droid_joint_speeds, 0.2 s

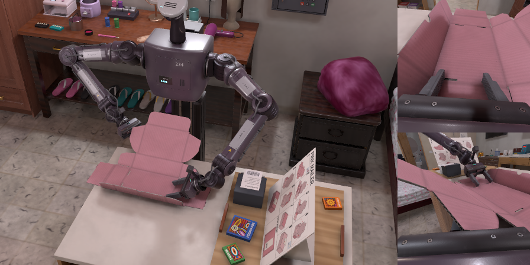R joints 44 84 -114 131 27 22 -143, 301 -95 66, 45 88 -14, 89 -46 0, 0. L joints 84 49 -120 82 -11 46 -126, 523 116 17, 0 -86 -51, -100 0 0, 72. Torso joints 727. Base. Camera 1827 581 1450, -75 -20 -63, -27 96 1

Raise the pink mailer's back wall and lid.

[0.46, 0.13, 0.42, -0.07, -0.71, 0.21, 0.49, 0.99, 0.00, 0.00, 0.00, -0.01, 0.00, 0.00, 0.00, 0.33, 0.000, 0.000, 0.000, 0.00]
